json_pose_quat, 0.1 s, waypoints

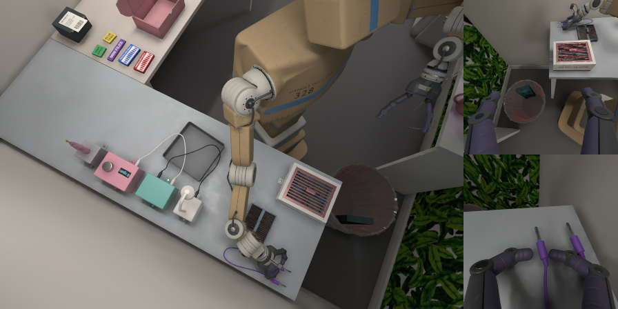R 573 -442 2, 71 24 -67, 32 -95 1, 21, tips 0 -19 129, 0 19 130. L 372 155 310, 43 -53 -73, -83 -55 -9, 126, tips 0 75 146, 0 -74 147. Base. Camera 296 -516 1087, -20 16 -97, 57 82 2
{"right": {"position": [0.573, -0.442, 0.002], "rotation": [0.065, -0.901, -0.151, -0.402], "gripper": 0.021, "thumb": [0.000, -0.019, 0.129], "index": [0.000, 0.019, 0.130]}, "left": {"position": [0.372, 0.155, 0.310], "rotation": [0.136, 0.811, -0.456, 0.340], "gripper": 0.126, "thumb": [0.000, 0.075, 0.146], "index": [0.000, -0.074, 0.147]}, "base": [0.000, 0.000, 0.000]}

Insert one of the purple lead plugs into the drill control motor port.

{"right": {"position": [0.572, -0.442, 0.001], "rotation": [0.067, -0.902, -0.149, -0.400], "gripper": 0.011, "thumb": [0.000, -0.014, 0.129], "index": [0.000, 0.014, 0.130]}, "left": {"position": [0.372, 0.154, 0.310]}}
